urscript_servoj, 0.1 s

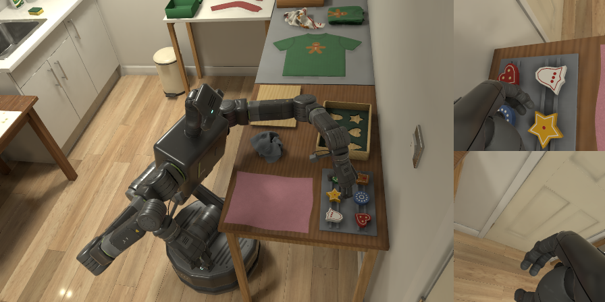R joints 134 91 -74 122 97 -95 28, 388 -390 189, 0 0 -100, 100 8 0, 25, tips 15 26 125, 24 67 126, 6 67 125, -10 40 66, -21 39 59. L joints 108 30 -74 77 83 -89 16, 617 140 79, -27 15 -95, -83 47 31, 61, tips 15 -9 124, 24 -85 125, 6 -85 125, -10 -40 66, -21 -39 59. Torso joints 124. Base. Camera 889 -725 1232, -47 52 -72, 82 55 -14
servoj([2.3385, 1.5909, -1.2930, 2.1340, 1.6867, -1.6632, 0.4861]) # right
rq_move(187) # right
set_thumb([0.015, 0.026, 0.125]) # right
set_index([0.024, 0.067, 0.126]) # right
set_middle([0.006, 0.067, 0.125]) # right
set_ring([-0.010, 0.040, 0.066]) # right
set_little([-0.021, 0.039, 0.059]) # right
servoj([1.8850, 0.5266, -1.2893, 1.3435, 1.4475, -1.5583, 0.2855]) # left
rq_move(92) # left
set_thumb([0.015, -0.009, 0.124]) # left
set_index([0.024, -0.085, 0.125]) # left
set_middle([0.006, -0.085, 0.125]) # left
set_ring([-0.010, -0.040, 0.066]) # left
set_little([-0.021, -0.039, 0.059]) # left
set_torso([0.124])
set_base([0.000, 0.000, 0.0000])

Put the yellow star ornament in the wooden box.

servoj([2.3391, 1.5906, -1.2926, 2.1347, 1.6869, -1.6638, 0.4874]) # right
set_thumb([0.015, 0.027, 0.124]) # right
set_ring([-0.010, 0.040, 0.065]) # right
servoj([1.8460, 0.5906, -1.2703, 1.4511, 1.4080, -1.4714, 0.3250]) # left
set_base([0.000, 0.000, 0.0001])
